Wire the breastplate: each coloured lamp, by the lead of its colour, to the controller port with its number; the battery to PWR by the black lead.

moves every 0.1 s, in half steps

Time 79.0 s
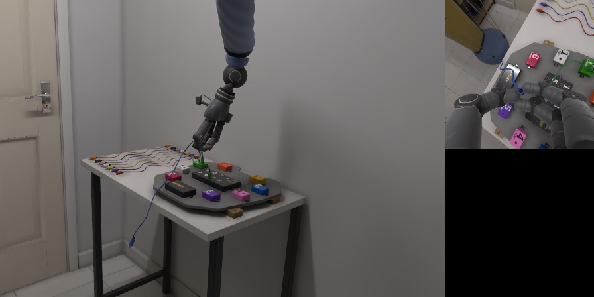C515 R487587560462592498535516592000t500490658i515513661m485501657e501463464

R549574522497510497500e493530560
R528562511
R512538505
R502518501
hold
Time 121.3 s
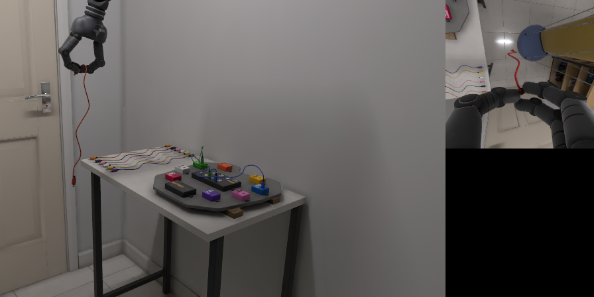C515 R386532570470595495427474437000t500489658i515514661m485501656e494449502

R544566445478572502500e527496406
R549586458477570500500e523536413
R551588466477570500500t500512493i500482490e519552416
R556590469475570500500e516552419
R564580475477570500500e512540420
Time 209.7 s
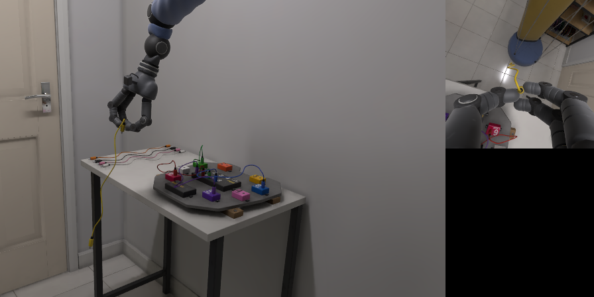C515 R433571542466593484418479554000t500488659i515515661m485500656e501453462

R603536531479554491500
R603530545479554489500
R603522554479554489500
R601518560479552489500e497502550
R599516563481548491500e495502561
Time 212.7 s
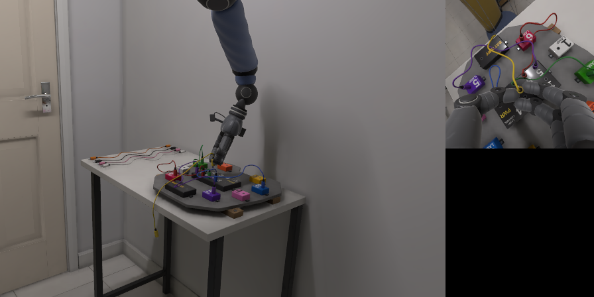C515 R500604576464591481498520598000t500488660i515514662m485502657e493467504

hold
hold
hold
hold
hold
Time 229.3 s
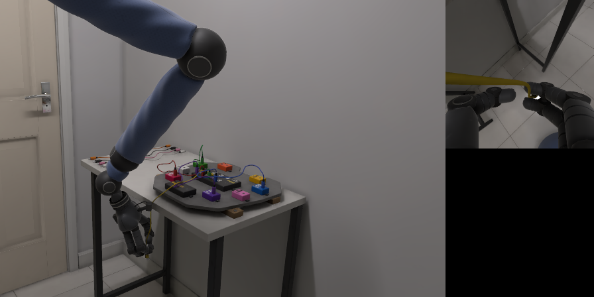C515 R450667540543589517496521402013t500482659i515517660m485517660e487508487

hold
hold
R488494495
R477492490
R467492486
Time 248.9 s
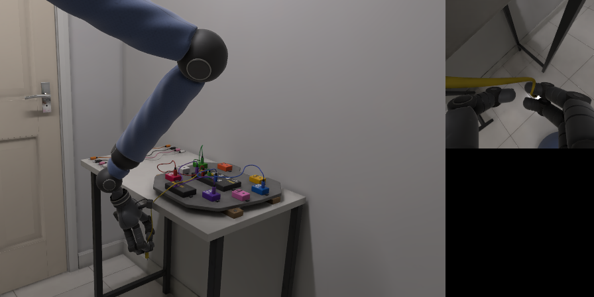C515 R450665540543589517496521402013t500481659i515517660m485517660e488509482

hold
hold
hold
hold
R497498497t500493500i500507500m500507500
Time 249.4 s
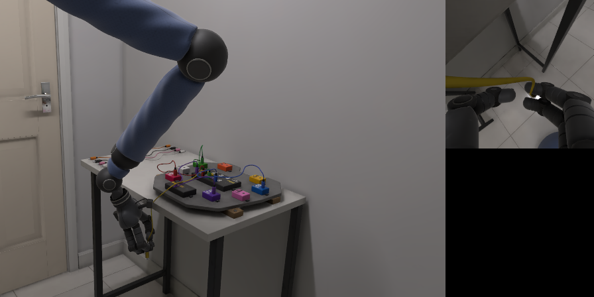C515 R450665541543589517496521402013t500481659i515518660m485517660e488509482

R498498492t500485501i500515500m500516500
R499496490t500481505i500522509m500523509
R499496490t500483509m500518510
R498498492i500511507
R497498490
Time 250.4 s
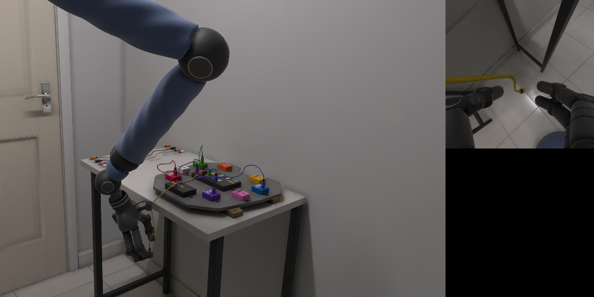C515 R450665536543589517496521402060t500458668i515541669m485541670e489508480

R498496492
hold
hold
hold
hold
hold
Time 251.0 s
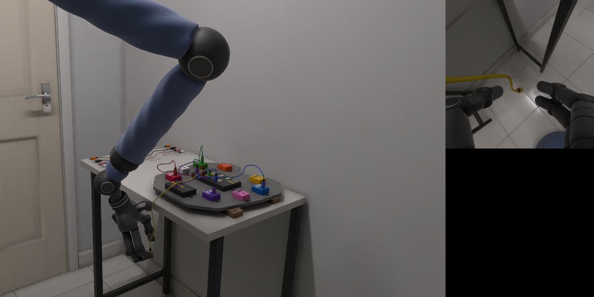C515 R450665536543589517496521402060t500458668i515541669m485541670e489507479

R499502502t500505495i500492491m500492490
R499508504498500501500t500512491i500488491m500488490
R498514507i500489493m500489492
R498516509498500501500i500491497m500491497
R498516507498500501500i500488499m500487499
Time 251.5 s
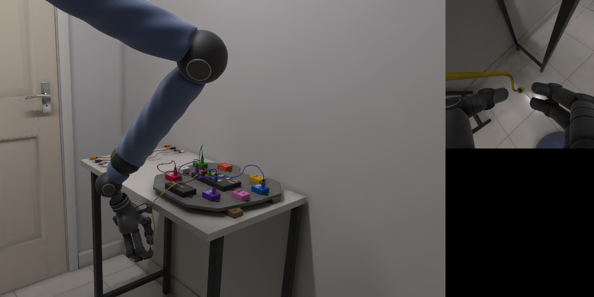C515 R450668537543589516496520402036t500469659i515528661m485528660e488509481

R497516505t500502500i500489500
R499514502498500501500t500504500i500495500m500495500
R498510501t500508500i500496500m500497500
Rt500501499i500498499m500499500
R498500499t500505497i500494497m500494498
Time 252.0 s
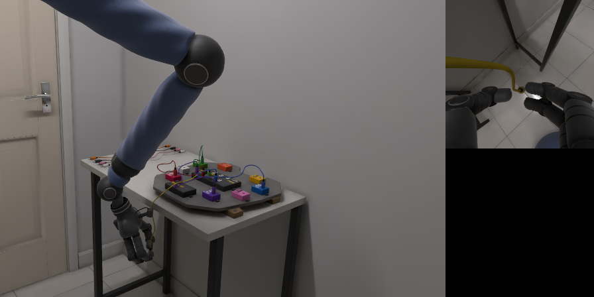C515 R450672538542589515496518402020t500475659i515518660m485518660e486512483

Rt500504500i500499500m500499500
Rt500505501
Rt500504501
Rt500504498i500497499m500496499
Rt500502500i500501500m500501500
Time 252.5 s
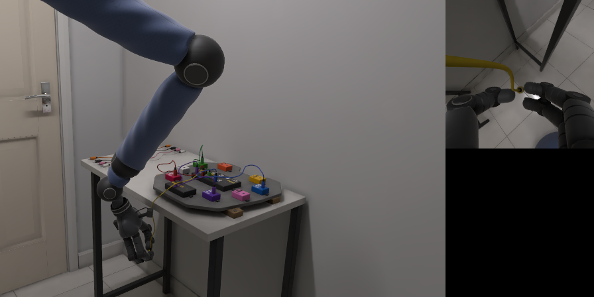C515 R450672538542589515496518402013t500481658i515516660m485516660e486512483

Ri500501500
Rm500502501
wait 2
R501498502
R501500504
R501500504
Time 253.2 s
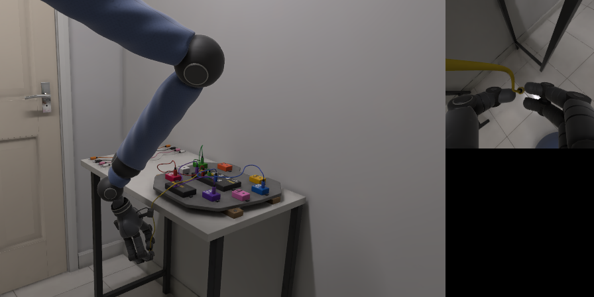C515 R451672538542589515496518402013t500481658i515517660m485517660e486512483

hold
hold
Rt500504500i500496500m500496500
Rt500505500i500495500m500495500
Rt500505500m500495500
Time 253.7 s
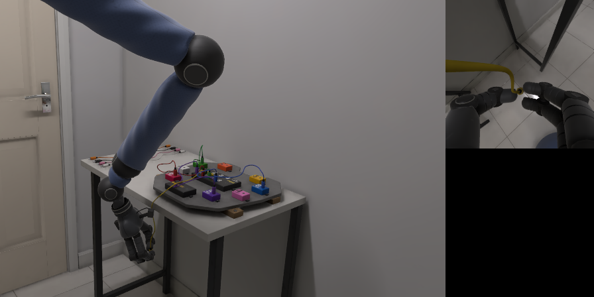C515 R451672538542589515496518402006t500485658i515514660m485514660e486512483

Rt500504500i500495500m500495500
Rt500498500i500501500m500495500
Rm500495500
Rt500503498i500496498m500498499
Rt500510495i500491496m500495496
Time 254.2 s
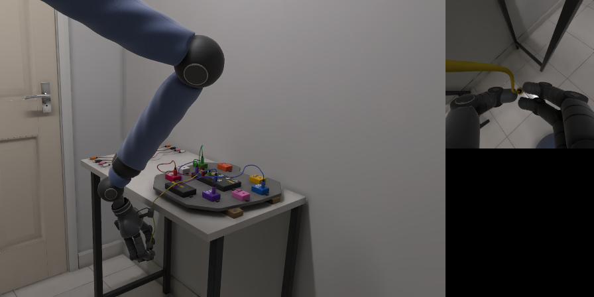C515 R451672538542589515496518402004t500484658i515514660m485508660e486512483

Rt500515492i500487494m500492494
Rt500514492i500487493m500492494
Ri500485492m500493496
Rt500512493i500484492m500495498
hold
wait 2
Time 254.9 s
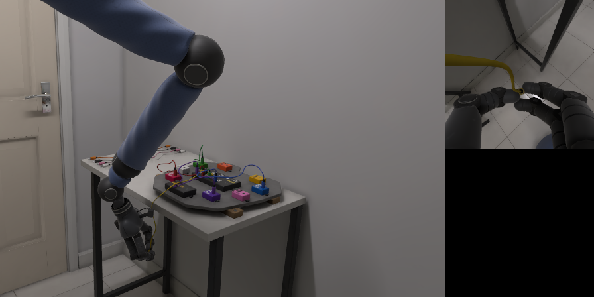C515 R451672538542589515496518402000t500489657i515514661m485501656e486512483

R487482489t500513492i500483491
R475464477
R470430471e518472473
R470400471e524460465
R477376483e527452460
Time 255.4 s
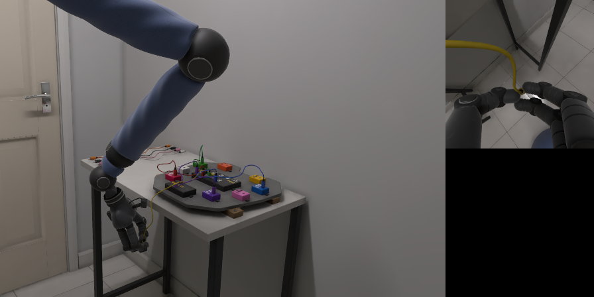C515 R446663534542589515496519402000t500490657i515514661m485501656e489507478

R490366492e525450460
R496360501498500501500e523446469
R499362502499500502500e521442476
R504362507499502504500e521434478
R511362512500504506500e522428472
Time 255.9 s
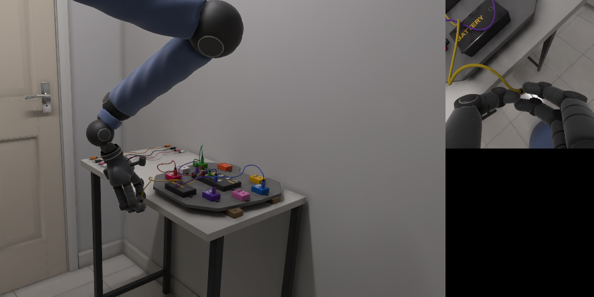C515 R445625533540590516496519402000t500490657i515514661m485501656e495492469

R518362520501510512500e520420460
R521366525502516516500e518418452
R524366529503524520500
R527366532504528522500
R530370536504530522500
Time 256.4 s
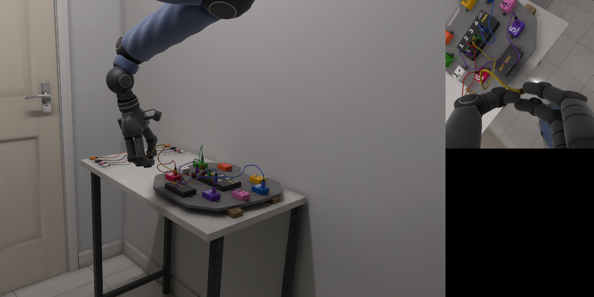C515 R451591539528595514478520405000t500490657i515514661m485501656e500472457

R533372539504530522500
R536374544502532522500e505442457
R541376547502534524500t500512493i500482490e500448467
R545378552502536522500e501454479
R546384550500536523500e501458489
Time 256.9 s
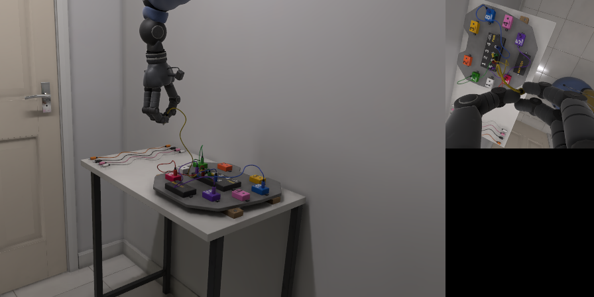C515 R461559550512599511448516416000t500490658i515514661m485501656e501458448

R536404542499530519500
R528420534500526515500
R522430527499524511500
R519432524499522511500e498434507
R511432518496520509500e498426507
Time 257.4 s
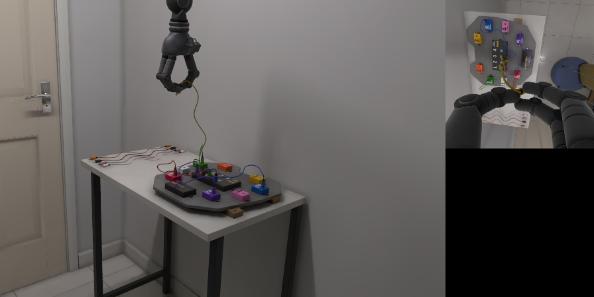C515 R469539559501600509428506431000t500490658i515514661m485501656e501448449

R507428513496522509500e496430501
R505424513497522511500e493438506
R503426510496522509500e494444502
R494428502496522509500e491444498
R489428497496524509500e489442497
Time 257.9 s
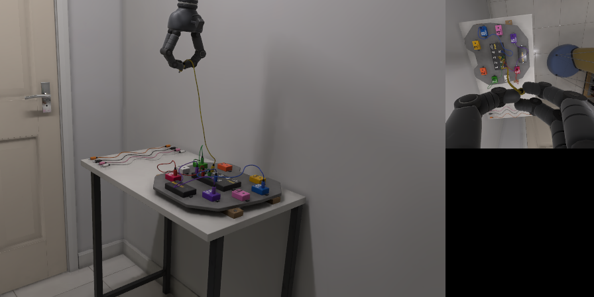C515 R470522561493600506416498446000t500490658i515514661m485501656e499431450

R484426496494524510500e489444497
R467424486492526510500e488444493
R447426472491532513500e487448481
R424440456491536513500e488464470
R406466442488540511500e495492466
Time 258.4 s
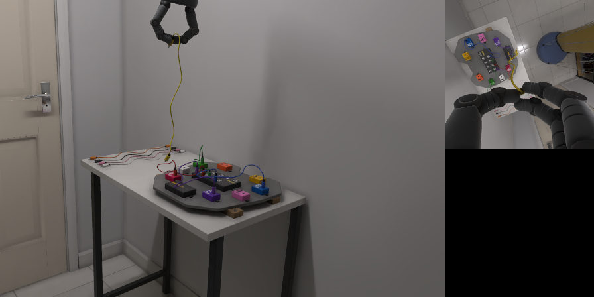C515 R463505557486599504406488467000t500490658i515514661m485501656e496417446

R393492433487542512500e501516465
R391508429485542512500e504526468
R393526431485542512500e505532470
R396544434484542510500e506534474
R411568443484544508500e508540481
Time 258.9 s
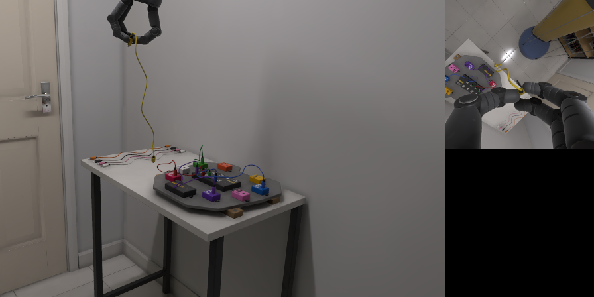C515 R436506540478598500403478506000t500490658i515514661m485501656e496421440

R428590455483544507500t500512494i500481489e509546496
R451610470483542507500e511548503
R473624482483542507500e509550512
R493630496485542504500e510544516
R505632503484542500500
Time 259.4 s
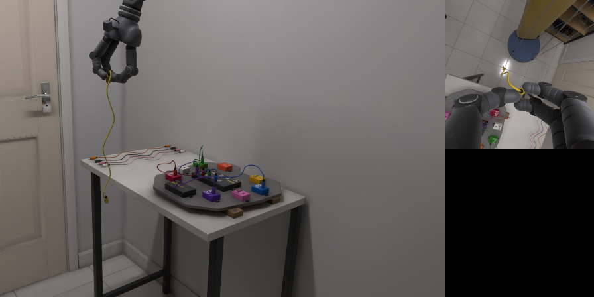C515 R424536532472596494415479549000t500490658i515514661m485501656e498430444

R518626512485542500500
R532622520485542498500
R551614530485540498500e507534542
R567600542486538495500e504524548
R584580552486538495500e503518545
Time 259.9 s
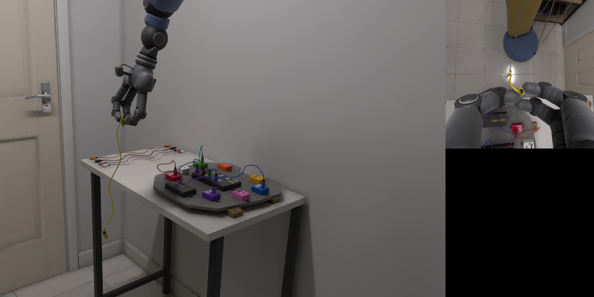C515 R434566538470595490439489578000t500490658i515514661m485502656e500437458

R596562560486538495500e501514549
R604542564486536495500
R608530567486534495500
R610524566487534497500e494508564
R611522568488532501500e493508568
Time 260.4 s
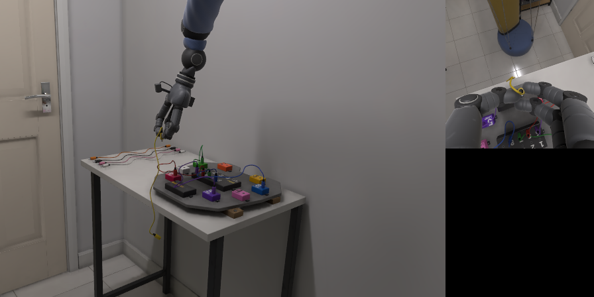C515 R461578555467594486466502594000t500490658i515514661m485501656e500440473

R612522566488530501500e491514575
R613526561488528501500e487522584
R609536554488526501500
R603552545490522501500
R587568533492516500500
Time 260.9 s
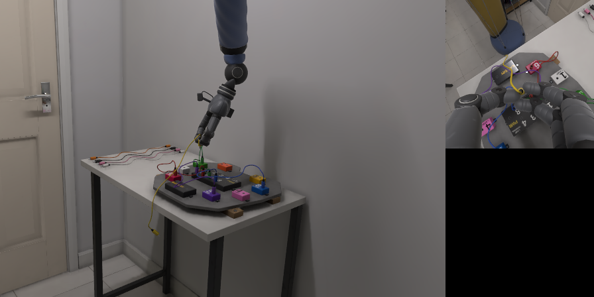C515 R490587570460590484490513599000t500490658i515514661m485502656e496445494

R561578521e484588564
R536572511e487592538
R519554501501500496500
R506528500
R498510499
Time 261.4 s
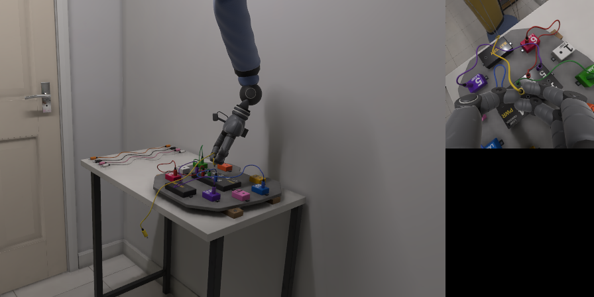C515 R500603574460590484494515599000t500490658i515514661m485501656e494460503

R496500499
hold
hold
hold
hold
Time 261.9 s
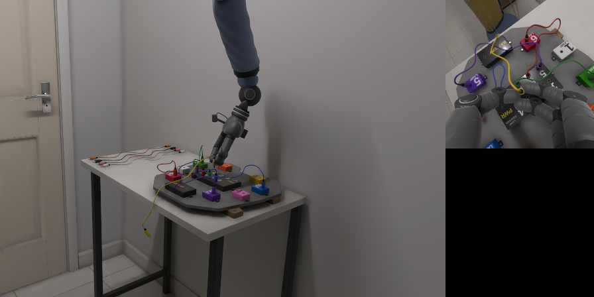C515 R500604574461591484494515599000t500490658i515514661m485502656e494461503

R498496499
hold
Rt500511494i500480488m500495497
hold
hold
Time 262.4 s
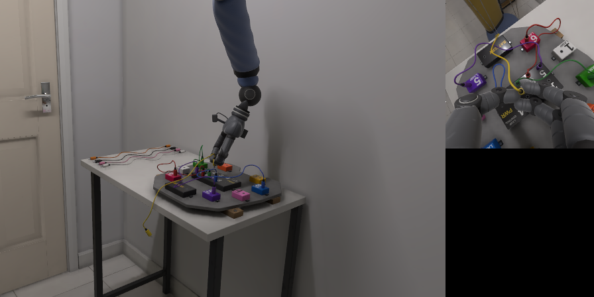C515 R500604574461591484494515599000t500490658i515514661m485501656e494461503

R505504503499502502500
R511512510497502505500
R514522513495502505500
R509526512497502503500
R505526505
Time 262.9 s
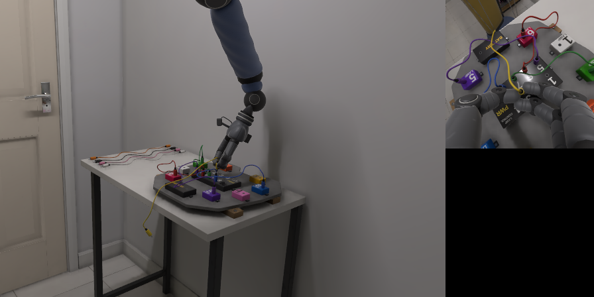C515 R503608576457589483495517598000t500490658i515514661m485501656e490466511

R501520498
R497514497
R498508499
R496508499
R496508499
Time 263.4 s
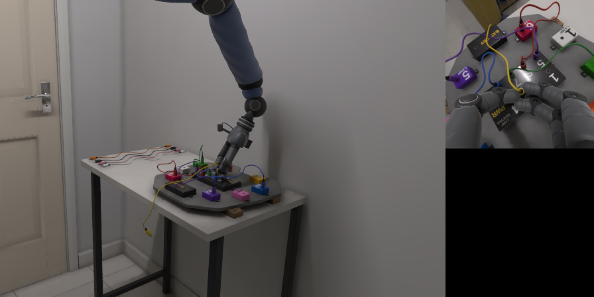C515 R504613576457589483495517598000t500490658i515514661m485501656e489469513

R496508499
R498508499
R497506497
hold
hold
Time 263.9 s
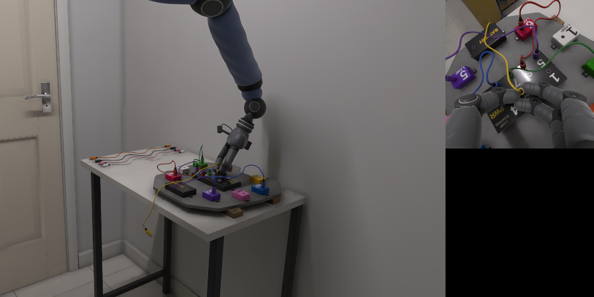C515 R503614576457589483495517598000t500489658i515513660m485501656e489470514

R498506499t500518490i500476484m500491494
R498508501t500520487i500474482m500489492
R498510501t500521487m500489492e490532517
R499512498i500473481m500489492e490532515
R499514498t500523483i500476486e490532517
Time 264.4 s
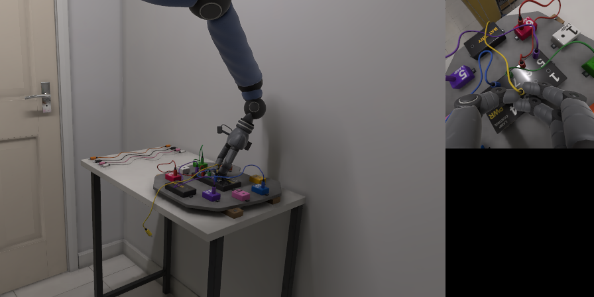C515 R504614577458589483495516599000t500489658i515513660m485500656e489472513

R499516498e487526522
hold
hold
hold
R499518496502500493500
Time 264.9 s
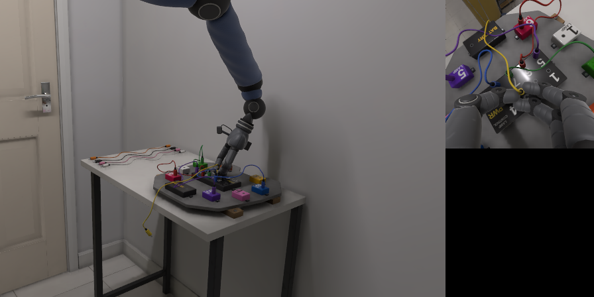C515 R504614577458589484495515599000t500489658i515513660m485499656e489473513

R499520498506500484500
R501520496506500484500
R501522498503502489500
R502522501502502491500
R502524501502502491500
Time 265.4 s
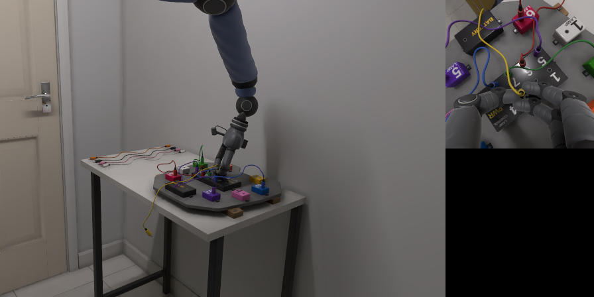C515 R504615577469594489496510599000t500489657i515513660m485499655e493470503

R504524501502500493500
hold
hold
R506526500
R506528500500500500500
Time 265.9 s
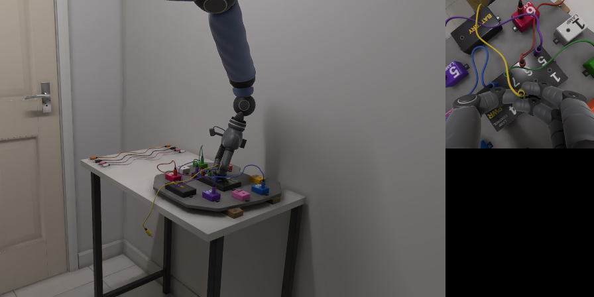C515 R504615577472596490495509600000t500489657i515512659m485499655e494470501

R508532500
R508534500500500500500
hold
R509534502i500477488
hold
hold
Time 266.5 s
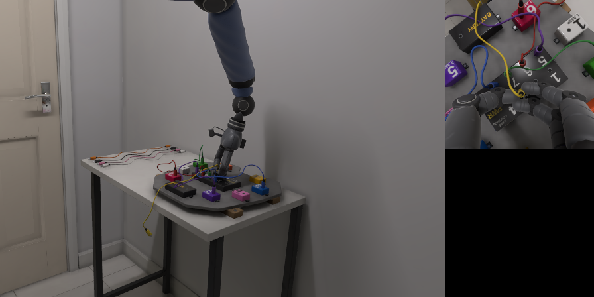C515 R503616577473596491495508600000t500488656i515512659m485498654e494470500

R502520499498500501500
R498508499500500500500
R498500499
R498494499
R498492501
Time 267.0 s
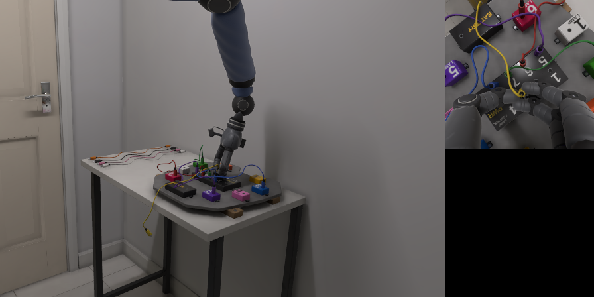C515 R504615576474596491495508600000t500490657i515512660m485499655e495469498

Ri500477487
hold
hold
hold
R497494503t500512492i500487494m500495496
Rt500499500i500499500m500499500
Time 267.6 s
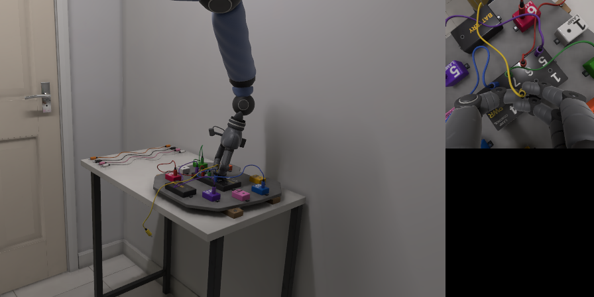C515 R504615576473596491495508600000t500490657i515513661m485499656e495468497

Rt500498500i500501500m500501500
Rt500497500i500502500m500503500
R498496499t500497499i500503499m500504499
Rt500494500i500506499m500513501
Rt500493500i500506499m500514503
Rt500496501i500503500
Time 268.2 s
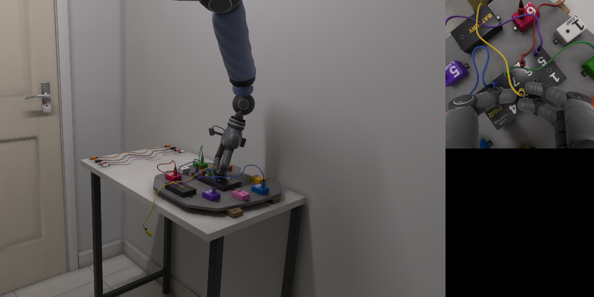C515 R504615577473596491495508600010t500482658i515519660m485510657e495468497

Ri500499500m500507503
Rt500500501i500497500m500505503
Rm500505503
Rm500505503
Rm500506503
Rt500499501
R496500499m500506503
R496488499m500506504
